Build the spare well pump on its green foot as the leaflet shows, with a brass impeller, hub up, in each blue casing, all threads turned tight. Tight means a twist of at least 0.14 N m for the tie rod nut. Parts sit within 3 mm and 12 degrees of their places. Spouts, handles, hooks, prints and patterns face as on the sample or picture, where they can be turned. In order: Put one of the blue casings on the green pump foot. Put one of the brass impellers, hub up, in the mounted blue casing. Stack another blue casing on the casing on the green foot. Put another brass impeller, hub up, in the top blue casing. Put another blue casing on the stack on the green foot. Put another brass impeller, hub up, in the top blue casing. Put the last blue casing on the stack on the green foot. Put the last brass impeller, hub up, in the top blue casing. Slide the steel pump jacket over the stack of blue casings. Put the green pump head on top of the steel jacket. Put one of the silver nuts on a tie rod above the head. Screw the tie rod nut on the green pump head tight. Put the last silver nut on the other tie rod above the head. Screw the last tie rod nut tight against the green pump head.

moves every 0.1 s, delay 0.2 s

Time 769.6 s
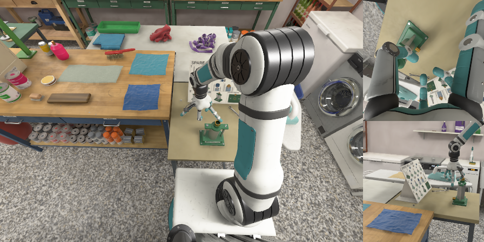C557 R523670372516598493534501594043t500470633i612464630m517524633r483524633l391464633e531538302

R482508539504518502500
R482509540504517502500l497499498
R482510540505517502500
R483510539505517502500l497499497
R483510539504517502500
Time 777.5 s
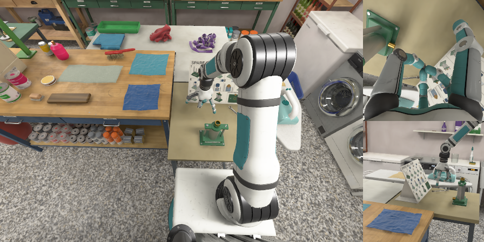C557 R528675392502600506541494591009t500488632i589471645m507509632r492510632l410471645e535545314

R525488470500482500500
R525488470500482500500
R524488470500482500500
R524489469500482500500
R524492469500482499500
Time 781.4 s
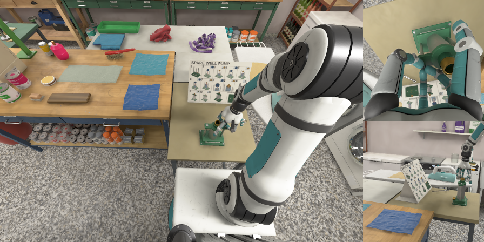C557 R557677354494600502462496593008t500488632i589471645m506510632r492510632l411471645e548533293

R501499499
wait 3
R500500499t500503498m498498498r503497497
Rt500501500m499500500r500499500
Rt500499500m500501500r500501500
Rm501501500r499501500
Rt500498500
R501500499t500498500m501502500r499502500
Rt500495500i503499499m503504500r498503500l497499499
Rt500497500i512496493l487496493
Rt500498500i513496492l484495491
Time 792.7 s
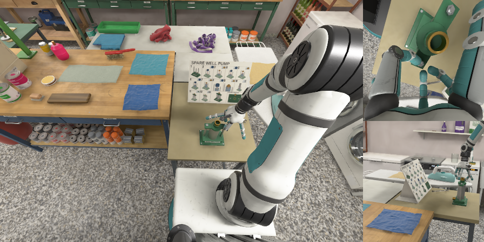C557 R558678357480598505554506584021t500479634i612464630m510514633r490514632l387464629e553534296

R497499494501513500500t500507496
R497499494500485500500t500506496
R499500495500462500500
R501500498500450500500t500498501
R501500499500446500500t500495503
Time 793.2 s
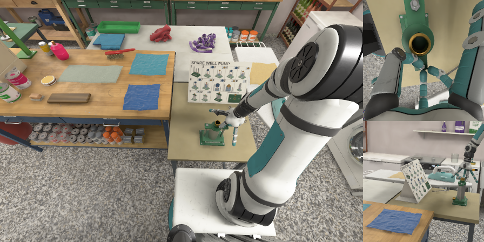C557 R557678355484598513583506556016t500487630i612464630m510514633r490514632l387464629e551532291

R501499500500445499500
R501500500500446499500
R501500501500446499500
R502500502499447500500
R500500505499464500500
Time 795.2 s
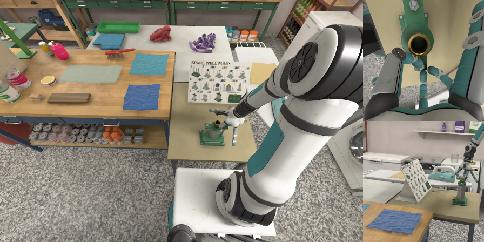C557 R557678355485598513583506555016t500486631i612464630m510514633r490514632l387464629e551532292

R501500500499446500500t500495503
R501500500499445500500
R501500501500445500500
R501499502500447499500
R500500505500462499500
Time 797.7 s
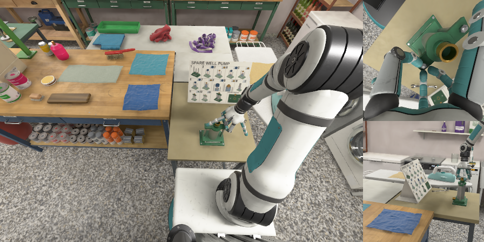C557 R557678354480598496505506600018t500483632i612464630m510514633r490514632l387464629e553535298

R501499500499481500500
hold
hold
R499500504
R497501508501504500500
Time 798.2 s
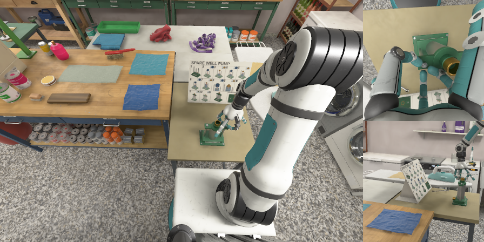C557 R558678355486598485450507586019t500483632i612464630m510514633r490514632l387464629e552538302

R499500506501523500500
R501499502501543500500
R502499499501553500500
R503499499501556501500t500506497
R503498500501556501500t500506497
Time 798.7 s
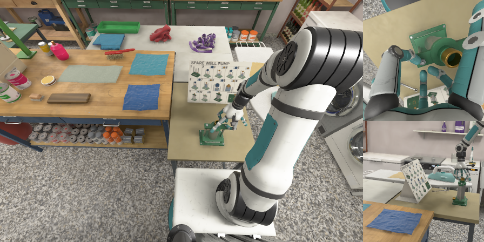C557 R557678357482598490479506598022t500478635i612464630m510514633r490514632l387464629e552537302

R503498500500556500500t500507496
R503499501501556500500t500507496
R503499501501552500500t500507496
R499499498501533500500t500508496
R496499494501509500500t500508495
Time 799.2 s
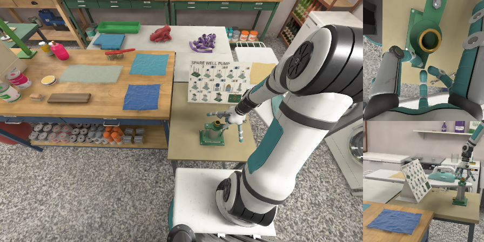C557 R558678357482598510571506570021t500480634i612464630m510514633r490514632l387464629e552534295

R497499494500482500500
R500499496500460500500
R501500498500449500500t500498501
R501500499500446500500t500495503
R501500500499446500500t500495503
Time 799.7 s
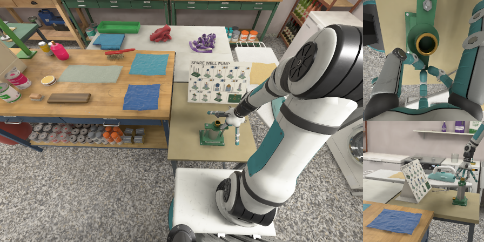C557 R557678355483598512577506563016t500488629i612464630m510514633r490514632l387464629e552533293

R501500500499446500500
R501500501500446499500
R501500502500448500500
R499500505500466500500
R498500509500489500500
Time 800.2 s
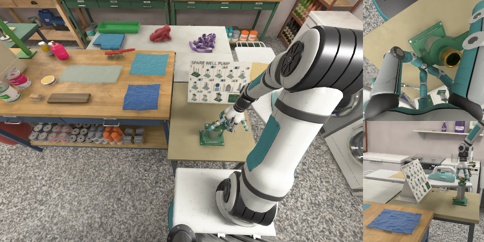C557 R557678354482598490479506598019t500483632i612464630m510514633r490514632l387464629e552536300

R499500506500518500500
R502499502501542500500
R503499500501554500500t500505498
R503499499501556500500t500506497
R502498500501556500500t500507496
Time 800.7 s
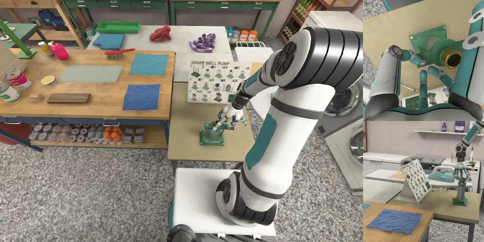C557 R557679357482598489477506597022t500478635i612464630m510514633r490514632l387464629e552538302

R502498500501556500500t500507496
R503498501501557501500t500508496
R504499501501554501500t500507496
R500499498501536500500t500507495
R496499494501513500500t500508495
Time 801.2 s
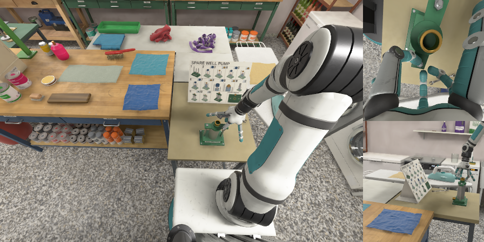C557 R558678357482598509569506572021t500480634i612464630m510514633r490514632l387464629e553534295

R497500494500485500500
R500500495500462500500t500503498
R501500497500450500500t500497502
R501499499500446500500t500495503
R501499500500446499500
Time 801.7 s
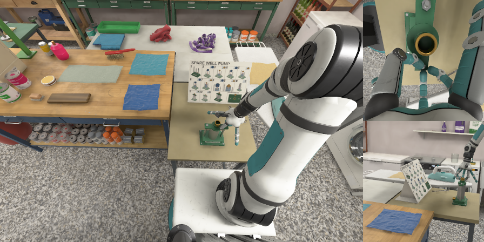C557 R557678355482598510572506569015t500488629i612464630m510514633r490514632l387464629e552533293

R501500500500446499500
R501500501500446500500
R501500502500447500500
R500500505500464500500
R498500509
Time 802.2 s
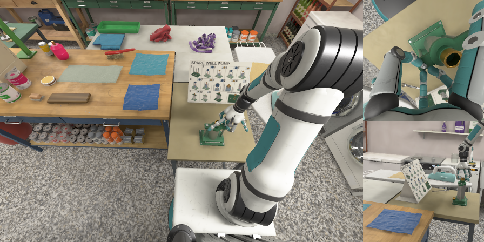C557 R557678354482598491481506598019t500483632i612464630m510514633r490514632l387464629e552536300

R499500506500515500500t500499500
R501499503500540500500
R502499500500553500500t500504498
R502499499501556500500t500505497
R502499499501556500500t500507497
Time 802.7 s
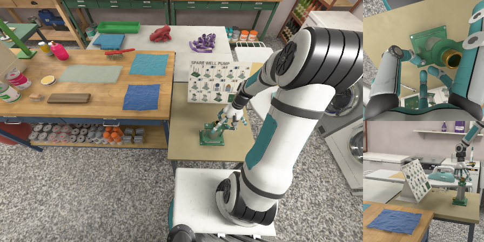C557 R557678357482598489475506597022t500478635i612464630m510514633r490514632l387464629e552538302

R503499500501557500500t500507497
R503499501501557500500t500507496
R503499501501555500500t500507496
R500499498501538500500t500507496
R497499495501515500500t500507496
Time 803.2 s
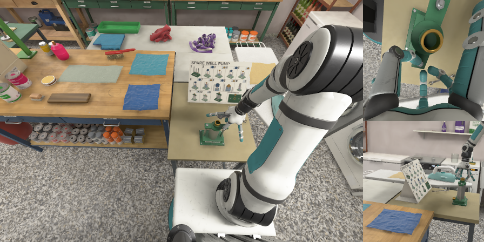C557 R558678357481598507560506579021t500480634i612464630m510514633r490514632l387464629e553534295

R497499494501487500500t500506496
R499500495500464500500
R501500497499451500500t500499500
R501500499499447500500t500496503
R501499500500446500500t500495503
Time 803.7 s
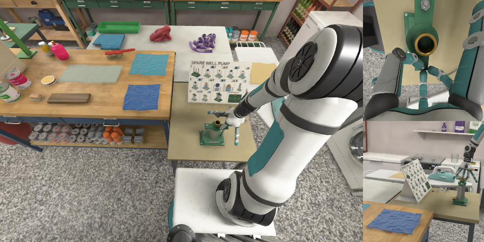C557 R557678355483598511573505568016t500487629i612464630m510514633r490514632l387464629e552533293

R501499500500445500500t500497502
R501500500500445500500
R501500502500447500500
R500500505500462500500
R498500509
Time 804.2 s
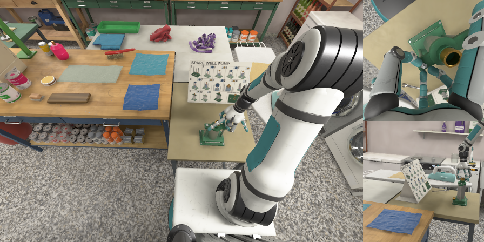C557 R557678354482598491482506598019t500483632i612464630m510514633r490514632l387464629e552536300

R499500506500513500500
R501500503501538500500
R502499500501552500500t500504498
R502499499501556500500t500505497
R502499499500556500500t500506497
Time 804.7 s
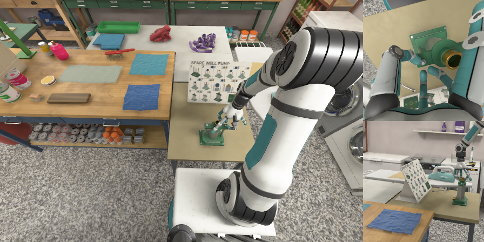C557 R557679357483598489473506596022t500478635i612464630m510514633r490514632l387464629e552538302

R503499500501556500500t500507496
R503499501501557500500t500507496
R503499501501556500500t500507496
R501499499501540501500t500507496
R497499495501518500500t500507496
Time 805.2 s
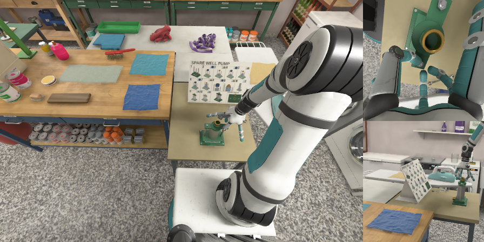C557 R558678357482598508566506574021t500480634i612464630m510514633r490514632l387464629e553534295

R497499494501490500500t500506496
R499499495500466500500
R501500497500452500500t500498501
R501500499500447500500t500496503
R501500500500446500500t500496503
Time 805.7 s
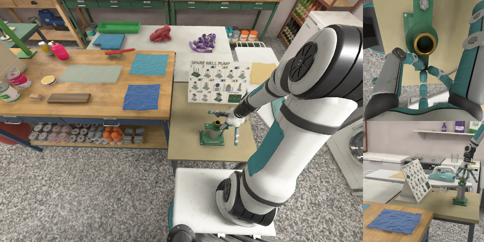C557 R557678355483598511575506566016t500487630i612464630m510514633r490514632l387464629e552533293

R501500500499445499500
R501500500500445499500
R501499501500446500500
R501499501500460500500
R501499500500482500500
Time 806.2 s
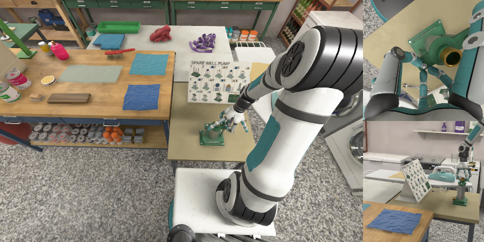C557 R557679354482598491484506599019t500483633i612464630m510514633r490514632l387464629e552536300

R501500499500496500500
hold
Rm500499500
R499499498500503500500t500504500m498496500r502497500
R498499497500506500500t500505500m497496500r503496500
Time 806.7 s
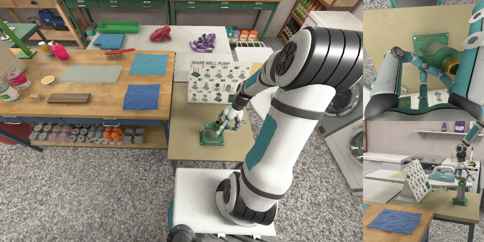C557 R558679355486598485450506587019t500483633i612464630m510514633r490514632l387464629e552538302

R498499497500506500500t500505500m497496500r503496500
Rt500505500m497496500r503496500
R500499499500502500500t500499500m497496500r503496500
Rt500501499m499499499r501499499
R500500499500501500500t500504496i499500501m497497496r502497496l501500501
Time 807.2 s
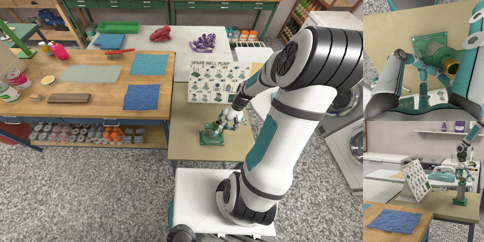C557 R557678354485598486456506590009t500488633i612464630m507510634r493510633l387464629e552537301

R501500498500501500500t500506497i497501503r502498497l502500502
R501500499500502500500i496501503l503501502
R500500499500502500500t500506497i496501503m497496497r503497497l503501502
R500500499501503500500t500506496i497501503r503496496l502501502
R500500499501504500500i497501502m496495496r503495496l504501503
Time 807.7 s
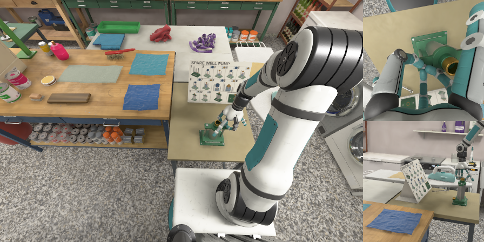C557 R557678354485598486459507591008t500488633i609465633m507509633r493510633l390464632e552537301

R500501499500505500500
R500501499500506500500t500507495m496494495r504494495
R500501499500508500500t500508495i498500501l503501502
R501501499500509500500
R501501499500511500500t500509493i498501502m495493494r505493494l502501502
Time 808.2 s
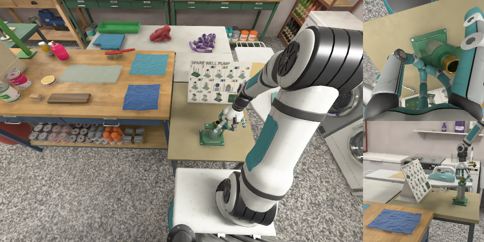C557 R557678354484598488467506594008t500488633i605466635m507510633r493510633l395466635e552537301

R500502499500513500500
R500502499501515500500t500510492i498501502m494492493r505492493l502501502
R500501499501515501500
R500501499500515501500
R500501499500516500500t500511491i498501501m493491492r506491492l502501501
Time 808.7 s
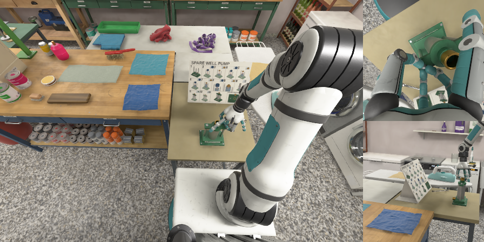C557 R557678354482598492489506599008t500488633i602467638m507509633r493510633l397467638e552536300

R500501499500516500500
R500501499500515500500t500512490i498501501m493490491r507490491l502501501
R500501499500515500500
R500501499500515500500t500513490i498500501m492489491r507489491l502500501
R500501499500515500500
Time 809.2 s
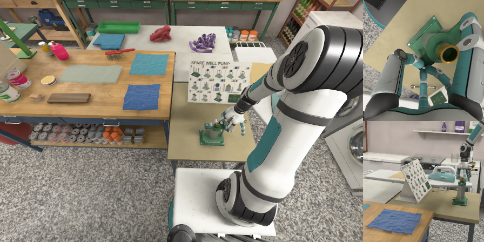C557 R557678354480598497516506598008t500488633i599468639m507510633r493510633l400468639e553535298

R500501499500515500500t500514489i498500502m492489490r508489490l502500501
R500502499500512500500t500515488m491488489r508488489l502501501
Rt500515487i498501501m491488488l502501502
hold
Rt500516486i499501501m490487487r509487488l502501501
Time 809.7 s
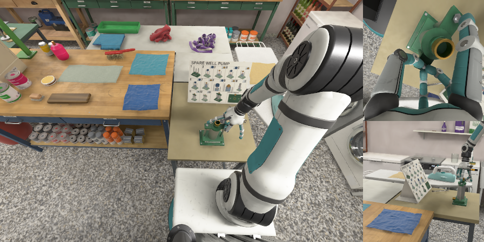C557 R557678354480598502539506592008t500488633i598468641m507509633r493510633l403468641e553534296

Ri498501501r509487487
R500502500500504500500t500517485m490487486r509486487l502501501
R500502499500511500500
R500502499501515500500t500518484i498500501m489486485r510485486l502500501
R500502499501517501500
R500501499500517501500r510485485l502501501
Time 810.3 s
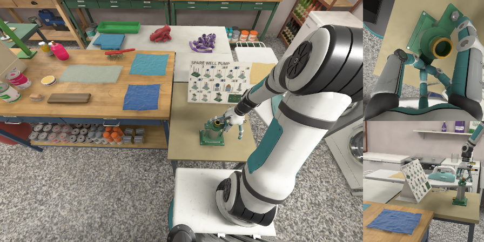C557 R557678354480598504546506589008t500488633i594470643m507509633r493510633l405470642e552534295

R500501500500517500500t500519483i498501501m488485484r510484485l502501501
R500502500500517500500
R500501500500517500500t500520482i498501501m487485483r510483484l502501501
R500501500500517500500
R500502500500517500500
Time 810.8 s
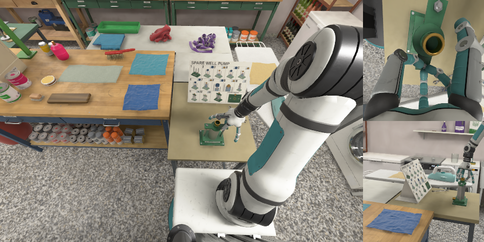C557 R557678354482598510570506571008t500488633i592470644m508509633r494510633l408470644e552533293

R500502500500517500500i498501501r509483483l502500501
R500501500500517500500
R500501500500513500500
hold
Rm485485482r508482483
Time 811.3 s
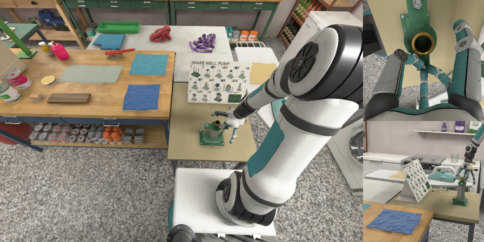C557 R557678354486598515588506547008t500488633i590471645m509509634r494511633l410471645e551532291

hold
R500500500500500500500
hold
hold
hold
Rm484486481
R500499499500500500500
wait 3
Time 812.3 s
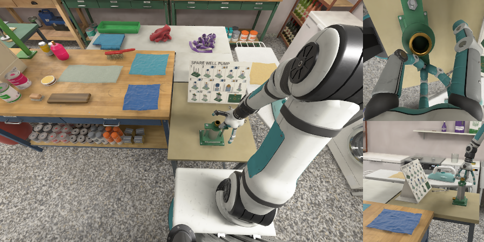C557 R557678354486598515590506543008t500488633i589471645m509509634r494511633l411471645e550532291

Rt500514489m489490489r506488490
Rt500503498m497497498r501497498
Rt500499500m500501500r500501500
Rr499501500
Rt500498500m501501500
R501500499t500498500m501501500r499501500
Rt500496500m503503500r498503500
Rt500495499i510497495m503505499r497504499l490497495
Ri515495491m501504499r497503499l487496492
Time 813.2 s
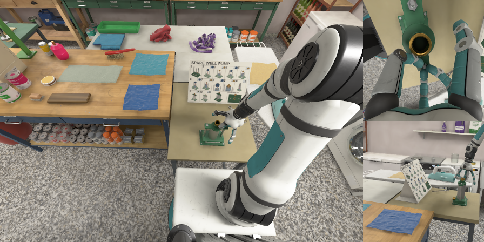C557 R557678354486598515590506543011t500487633i589471645m509510634r493512633l411471645e550532290

Rt500499500i515495490r498501500l485495490
Ri512496491l488496491
Ri509497493l489497492
Ri506498495l494498495
Ri504498496m499500500l496499497
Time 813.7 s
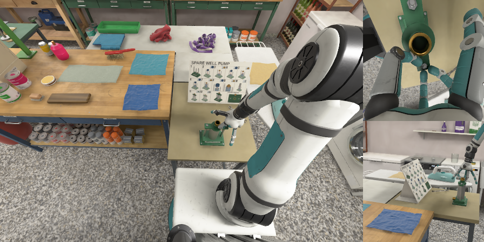C557 R557678354486598515590506543020t500482633i605466635m511514633r490515633l395466635e550532291

Rl498499498
R500499499500495500500
R500500500500479500500i501500499
R501500501500464500500l499500498
R501500501500458500500
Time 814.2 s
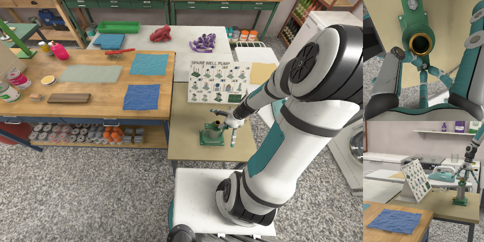C557 R557678354486598515590506543020t500483633i612463629m510514633r490515633l387463629e550532291

R501499501500457500500l497499497
R500499500500457500500l498499498
R500500499500457500500
R500500499500457500500l496499497
R500499499500457500500
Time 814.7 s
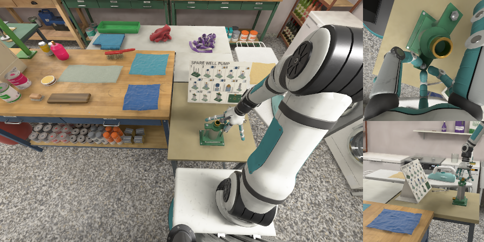C557 R557678354480598503543506590019t500483633i612464629m510514633r490515633l390464632e553534296

R500499500500457500500l498499498
R500500499499462499500
R500499499500478499500
hold
hold
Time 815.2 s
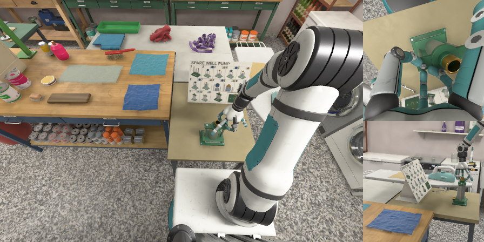C557 R557679354485598487460506592019t500483633i612464629m510514633r490515633l387463629e552537301

hold
Rt500503500m498498500r501498500
R501500499500501500500t500506500m497495500r503496500
R501500499500502500500r503496500
Rt500506500m497495500r503495500
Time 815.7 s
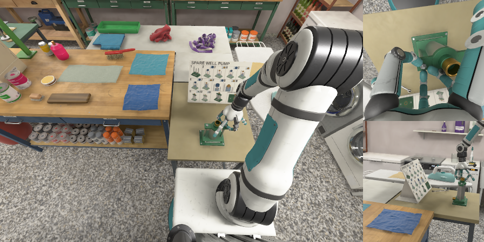C557 R557678354486598486455506589017t500484633i612464629m509513633r490514633l387463629e551537301

R500499499500501500500t500501499m497495499r503495499
R500499499500501500500m499499499r503495499
R500500499500501501500t500505496i500500501m497496496r503497497
R501500498500502501500i499500501l502501502
R501500498500502500500t500507496i497501503l503501503
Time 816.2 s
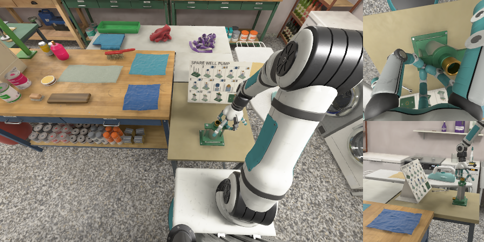C557 R557678354485598486457506590008t500487634i613463629m507509634r493509634l387463629e551537301

R500500499500502500500i494502505m497496496r503497496
R500501499500503500500t500507495m496495495r503496495l503501502
R500501499500505500500i495502504m496494495r504495495l502501502
R500501499500506500500t500508494i496501503l502501502
R500501499500507500500i497501503r504494495l504501503
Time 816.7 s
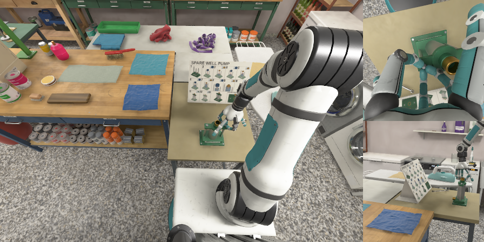C557 R557678354484598487462506592009t500488633i608465633m508510633r493510633l391464633e552537301

R500501499500508500500t500509494i497501502m495493494l502501501
R500501499500509500500
R500501499501510500500t500510493i498501501m493492493r504493494l503501502
R500501499501512500500t500510492i499500501l504501503
R499502499500512500500
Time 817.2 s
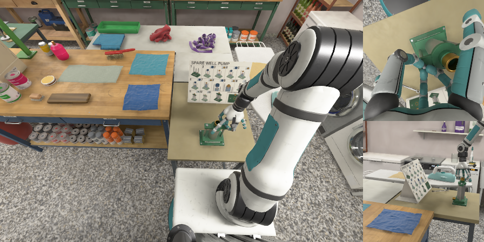C557 R557678354483598489475506597008t500488633i603467637m509509633r494510633l394466635e552537301

R499501499500512500500t500511492i498501502m491492492r504492494l503501502
R499501499500512500500t500512491m491492491r504491493l503501502
R499501499500512500500
R499502499500508500500t500513490i498500501m490491490r504490492l502501502
hold
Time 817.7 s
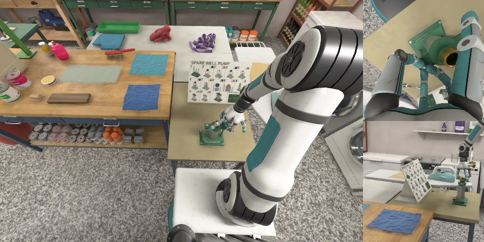C557 R557678354481598493494506600008t500488633i601467639m509509633r494511633l399467638e552536299

Rt500514489i498500501m489491489r504488491l502501501
hold
R499502500500501500500t500515488i498501501m489490488r505487490l502500501
R499502500500507500500
R499502499500513500500t501516487i498501501m488489488l502501501
R499502499500516500500
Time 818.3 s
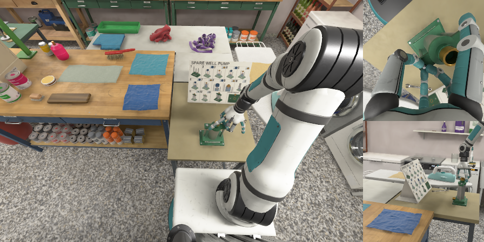C557 R557678354481598494502506600009t500488633i598468641m509508633r495511633l402468640e552536299

R499502499500516501500t501516486i498501501m486489486r505485488l502501501
R499502499500517501500
R500502500500517500500t501517486i498501501m485489485l502500501
R500502500500516500500t501517486i498501501r506483487
R500502499500516500500t501517485m484489484r506483486l502501501
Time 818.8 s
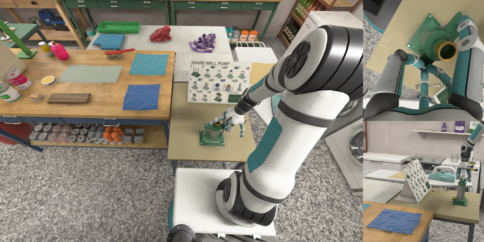C557 R557678354479598500529506595009t500489633i595469642m510508634r495512633l405469642e553535297

R500502499500517500500t501518485i498500501r506482486l502501501
R500502500500517500500t501518484i498500501m482489482r506482485l502501501
R500502500500516500500
R500502500501515500500t501519483i498501502m481489481r506481484l502501501
R500502500501511500500
